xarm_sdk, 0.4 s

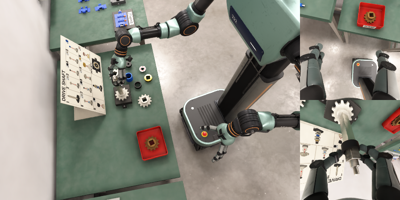R 646 -188 203, 47 39 -80, -45 88 16, 34, tips 0 -26 145, 12 30 147, -12 20 145. L 330 280 203, 50 0 -87, 0 -100 0, 126, tips 0 75 145, 12 -74 147, -12 -74 147. Base. Camera 578 391 1155, -7 -39 -92, -94 32 -7
right.set_servo_cartesian([645.8, -188.0, 203.3, 168.5, 35.6, -159.6])
right.set_gripper_position(228)
right.move_thumb(0.0, -25.8, 145.4)
right.move_index(11.5, 29.9, 147.0)
right.move_middle(-11.5, 20.2, 145.0)
left.set_servo_cartesian([330.0, 280.0, 203.0, 180.0, -29.9, -0.1])
left.set_gripper_position(850)
left.move_thumb(0.0, 75.1, 145.4)
left.move_index(11.5, -74.1, 146.5)
left.move_middle(-11.5, -74.1, 146.5)
base.move(0.0, 0.0, 0.0)

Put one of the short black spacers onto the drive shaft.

right.set_servo_cartesian([646.9, -187.8, 121.3, 168.7, 35.8, -159.5])
right.set_gripper_position(126)
right.move_thumb(0.0, -19.0, 143.7)
right.move_index(11.5, 19.1, 144.8)
right.move_middle(-11.5, 20.4, 144.8)
left.set_servo_cartesian([330.2, 280.1, 202.9, 179.9, -29.9, -0.1])
